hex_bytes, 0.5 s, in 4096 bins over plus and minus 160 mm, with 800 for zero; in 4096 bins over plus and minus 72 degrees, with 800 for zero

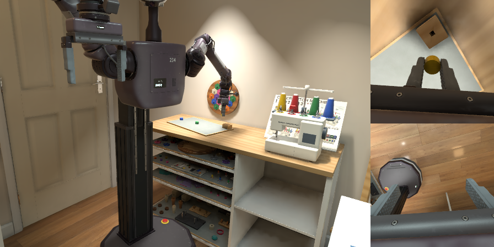R -199 50 593, 0 100 0, -71 0 -71, 110. L 276 379 1738, 0 100 1, 2 1 -100, 25. Base. Camera 1251, 1 25 97, 100 -3 0

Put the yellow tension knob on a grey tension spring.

8067FD801800800800000A06B566317FA7FF5D8CC2800800800
